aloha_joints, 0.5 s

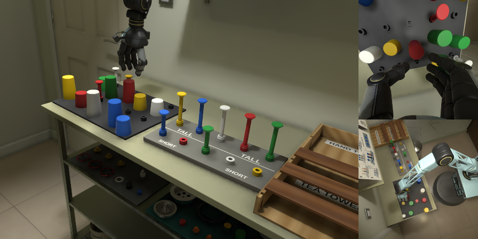R joints 13 43 22 97 -12 42 -71, 766 63 157, 1 11 -99, 11 99 11, 42, tips 0 -34 176, 30 32 178, 0 32 178, -30 32 178. Torso joints 610. Camera -3 -940 540, 66 61 -44, 70 -71 6
[0.221, 0.742, 0.376, 1.685, -0.209, 0.741, -1.243, 0.28, 0.000, -0.034, 0.176, 0.030, 0.032, 0.178, 0.000, 0.032, 0.178, -0.030, 0.032, 0.178, 0.610]

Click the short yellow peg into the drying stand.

[0.123, 0.814, 0.371, 1.603, -0.219, 0.738, -1.179, 0.28, 0.000, -0.034, 0.176, 0.030, 0.032, 0.178, 0.000, 0.032, 0.178, -0.030, 0.032, 0.178, 0.610]
